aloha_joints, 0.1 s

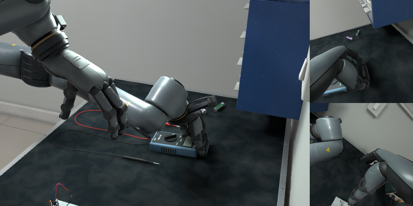R joints 103 29 -67 64 -110 84 -123, 624 96 219, 0 0 -100, 100 0 0, 96, tips 17 -13 122, 29 106 123, 6 107 125, -18 107 121. L joints 73 36 -67 42 43 -89 133, 773 375 27, 36 4 -93, 23 -97 4, 25, tips 17 -18 123, 26 -74 125, 6 -45 64, -14 -43 56. Torso joints 463. Camera 934 -429 559, -30 84 -45, 94 34 1
[1.274, 0.620, -1.162, 0.731, 0.752, -1.551, 2.321, 0.26, 0.017, -0.018, 0.123, 0.026, -0.074, 0.125, 0.006, -0.045, 0.064, -0.014, -0.043, 0.056, 1.804, 0.504, -1.163, 1.125, -1.924, 1.474, -2.147, 1.00, 0.017, -0.013, 0.122, 0.029, 0.106, 0.123, 0.006, 0.107, 0.125, -0.018, 0.107, 0.121, 0.463]

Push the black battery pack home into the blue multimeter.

[1.271, 0.612, -1.164, 0.719, 0.750, -1.543, 2.321, 0.10, 0.021, -0.037, 0.119, 0.025, -0.054, 0.120, 0.006, -0.045, 0.064, -0.013, -0.043, 0.056, 1.804, 0.504, -1.163, 1.126, -1.924, 1.474, -2.146, 1.00, 0.017, -0.013, 0.122, 0.029, 0.106, 0.124, 0.006, 0.107, 0.125, -0.018, 0.107, 0.121, 0.463]
